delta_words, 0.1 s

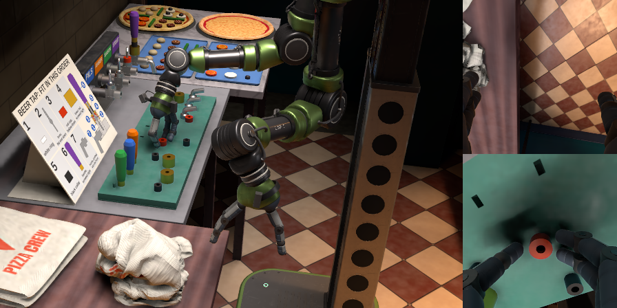R -148 975 1771, 0 100 0, 47 0 88, 35, tips 0 -27 145, 12 26 146, -12 25 146. L 89 891 1179, -12 98 -15, 99 10 -13, 126, tips 0 75 145, 12 -74 147, -12 -74 147. Base. Camera 994, 3 50 87, 100 -6 0

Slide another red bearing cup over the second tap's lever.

R right 0 close 1t500502500i500498500m500498500 L right 0 tipaway 0 B500500500
